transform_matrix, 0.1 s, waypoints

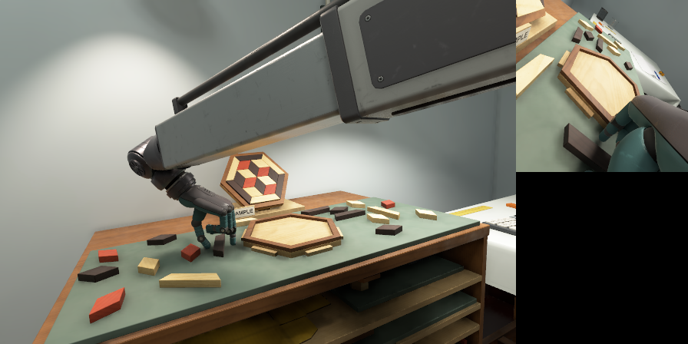R 738 84 858, -2 -4 -100, -49 -87 5, 22, tips 15 19 122, 15 76 123, 6 36 87, -9 31 78, -18 32 71. Base. Camera 223 323 1077, 82 -56 -13, -57 -82 -6
matrix: 0.870 -0.493 -0.016 0.738 -0.493 -0.869 -0.044 0.084 0.007 0.046 -0.999 0.858; gripper: 0.022; thumb: 0.015 0.019 0.122; index: 0.015 0.076 0.123; middle: 0.006 0.036 0.087; ring: -0.009 0.031 0.078; little: -0.018 0.032 0.071
base: 0.000 0.000 0.000

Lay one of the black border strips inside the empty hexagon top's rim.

matrix: 0.874 -0.484 -0.031 0.738 -0.485 -0.873 -0.046 0.083 -0.005 0.055 -0.998 0.854; gripper: 0.021; thumb: 0.015 0.020 0.122; index: 0.015 0.073 0.123; middle: 0.006 0.037 0.087; ring: -0.009 0.032 0.078
base: 0.001 0.000 0.000
